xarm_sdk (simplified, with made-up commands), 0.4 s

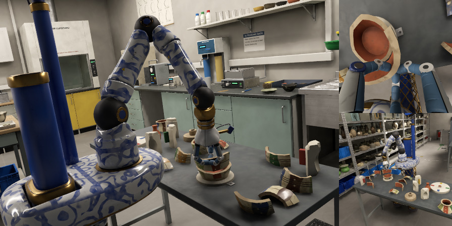R 348 -126 98, 9 11 -99, -77 -62 -14, 7, tips 0 -18 132, 7 5 131, -7 5 131. Base. Camera -279 -873 499, 53 82 -20, 82 -56 -13
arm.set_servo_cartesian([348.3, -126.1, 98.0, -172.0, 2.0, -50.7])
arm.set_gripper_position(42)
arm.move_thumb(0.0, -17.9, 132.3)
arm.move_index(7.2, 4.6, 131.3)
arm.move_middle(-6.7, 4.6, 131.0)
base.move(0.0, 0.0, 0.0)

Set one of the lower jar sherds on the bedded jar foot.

arm.set_servo_cartesian([350.1, -124.6, 96.1, -172.1, 2.5, -50.7])
arm.set_gripper_position(0)
arm.move_thumb(0.0, -4.0, 121.4)
arm.move_index(4.2, -5.4, 125.3)
arm.move_middle(-5.8, -4.5, 128.0)
base.move(0.0, -0.1, 0.0)
